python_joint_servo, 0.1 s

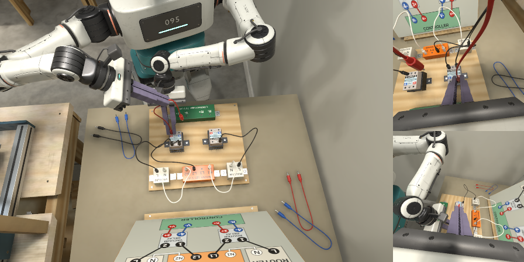R joints 107 66 -76 120 -57 68 -14, 398 -113 312, 21 68 -71, 96 -29 0, 2. L joints 98 -4 -101 111 -118 82 -78, 388 -115 84, 51 -15 -84, -29 -96 0, 11. Torso joints 305. Base. Camera 780 -145 930, -38 13 -91, 36 93 -2
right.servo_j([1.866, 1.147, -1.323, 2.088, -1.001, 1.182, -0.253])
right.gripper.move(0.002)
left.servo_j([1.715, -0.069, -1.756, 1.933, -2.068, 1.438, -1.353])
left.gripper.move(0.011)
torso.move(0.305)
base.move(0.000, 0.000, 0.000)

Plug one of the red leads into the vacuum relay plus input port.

right.servo_j([1.868, 1.146, -1.322, 2.087, -0.999, 1.184, -0.251])
right.gripper.move(0.000)
left.servo_j([1.718, -0.066, -1.754, 1.934, -2.062, 1.437, -1.356])
left.gripper.move(0.026)
